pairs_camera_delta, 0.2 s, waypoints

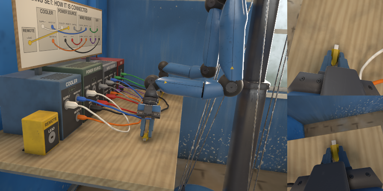R 145 -37 1710, 5 70 71, 98 9 -15, 22. L 10 160 954, -13 96 -25, -98 -9 16, 22. Base. Camera 427, 5 -96 -26

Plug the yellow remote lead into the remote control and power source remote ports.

R: position x=+5 y=-14 z=-19 rotation rx=-0.4 ry=-0.8 rz=+0.2 grip=-22 | L: position x=+4 y=-14 z=-16 rotation rx=+0.1 ry=+0.1 rz=+0.0 grip=-22 | base forward=+0 left=+0 turn_left=+0.0
